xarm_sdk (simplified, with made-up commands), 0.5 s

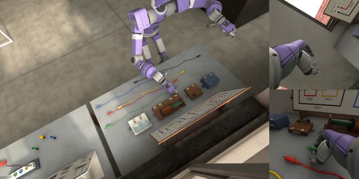R 615 -158 -4, 0 52 -86, 100 2 1, 12, tips 18 28 106, 18 67 107, 6 43 74, -10 40 66. L 552 370 245, 50 40 -77, -87 16 -47, 14, tips 17 -27 107, 18 -67 108, 6 -44 74, -10 -40 66. Base. Camera 1036 -616 1158, -45 12 -88, 46 88 -12
right.set_servo_cartesian([614.7, -158.4, -3.8, 179.3, -31.1, 91.7])
right.set_gripper_position(110)
right.move_thumb(18.0, 27.6, 105.6)
right.move_index(17.5, 66.8, 107.2)
right.move_middle(6.1, 43.4, 74.2)
right.move_ring(-10.0, 40.3, 66.2)
left.set_servo_cartesian([551.9, 369.6, 245.1, -148.4, 25.2, -86.0])
left.set_gripper_position(120)
left.move_thumb(17.3, -26.6, 106.5)
left.move_index(17.7, -66.7, 107.8)
left.move_middle(6.0, -43.6, 74.1)
left.move_ring(-9.6, -40.4, 66.2)
base.move(0.0, 0.0, 0.0)

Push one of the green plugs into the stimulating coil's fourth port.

right.set_servo_cartesian([614.3, -156.5, -5.4, 179.7, -31.1, 91.6])
right.set_gripper_position(36)
right.move_thumb(17.0, 31.6, 106.4)
right.move_index(18.1, 58.1, 108.3)
right.move_middle(6.5, 43.4, 74.1)
right.move_ring(-10.0, 40.2, 66.5)
left.set_servo_cartesian([552.8, 369.6, 244.8, -148.5, 25.2, -86.0])
left.move_thumb(17.3, -26.5, 106.6)
left.move_index(17.7, -66.8, 107.8)
left.move_middle(6.0, -43.8, 73.7)
left.move_ring(-9.5, -40.3, 65.5)
base.move(0.1, 0.0, 0.0)
